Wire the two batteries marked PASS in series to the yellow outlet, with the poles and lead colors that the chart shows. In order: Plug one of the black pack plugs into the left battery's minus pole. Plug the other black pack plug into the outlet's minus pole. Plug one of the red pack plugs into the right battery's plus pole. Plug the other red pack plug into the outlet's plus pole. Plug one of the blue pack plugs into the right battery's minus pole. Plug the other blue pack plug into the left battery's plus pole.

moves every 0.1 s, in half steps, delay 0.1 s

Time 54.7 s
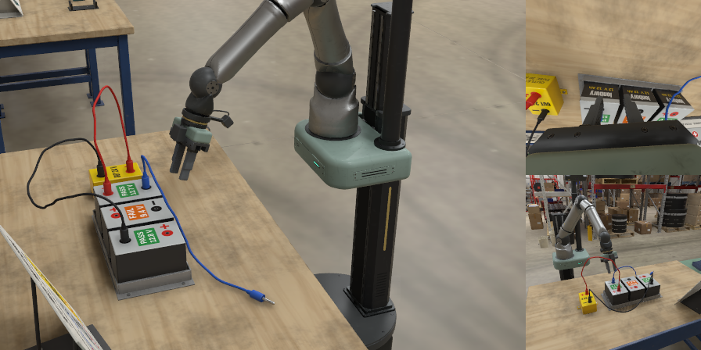C528 R454714650475595484549499413036e535616702

R565524435515548458500
R561524424511550458500
R559522414507550457500
R558522406502548456500
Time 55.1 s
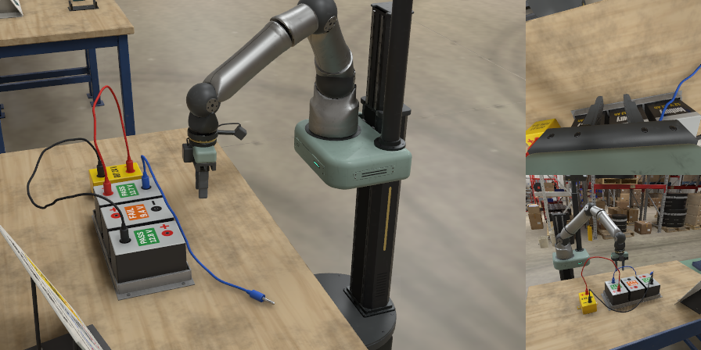C528 R469719635502600500513500401036e530630689

R554522397498548455500
R551520389492548455500
R550518384488548457500
R547518381484548456500e455584476
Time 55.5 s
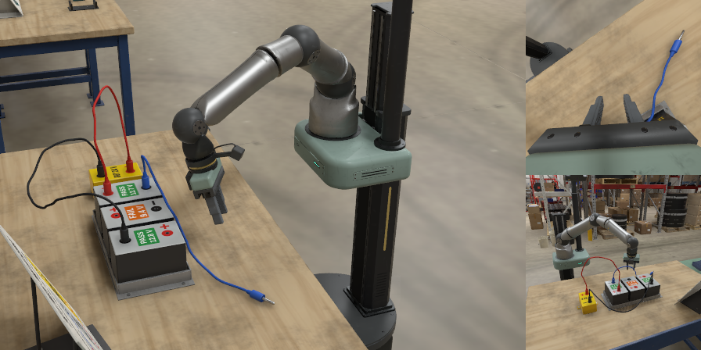C528 R481723612534594492476500403036e519648681

R545520380480546458500
R545522377476548460500
R539520388473546463500
R531520410475538470500
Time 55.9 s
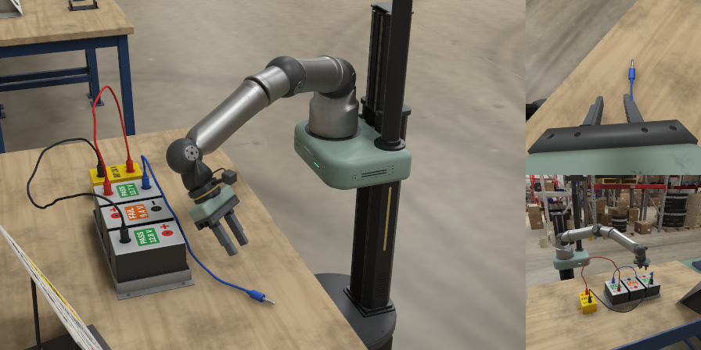C528 R492728587553577465444501417036e513663677

R520520437481528479500
R510520462487518487500
R502516481
R499506494496504499500
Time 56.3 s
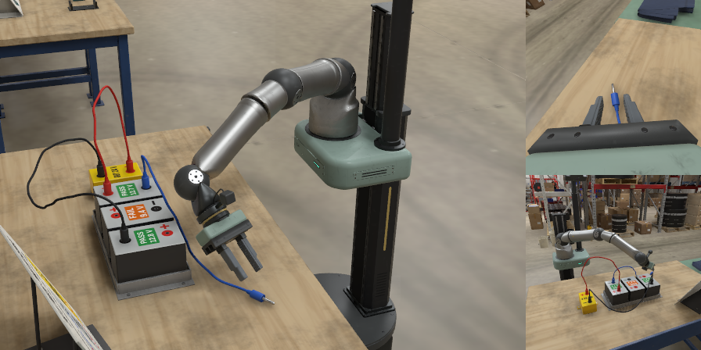C528 R496732575555565448431501428036e512667677

hold
R498500499
hold
hold
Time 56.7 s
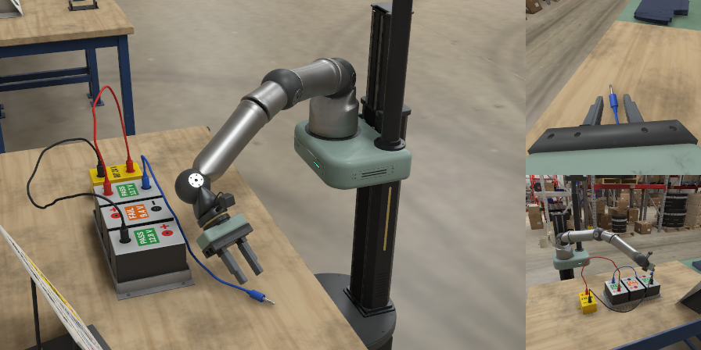C528 R496733574555564446430500428036e512667677

R505510497500500500497
R510522490
R514532488
R513534490
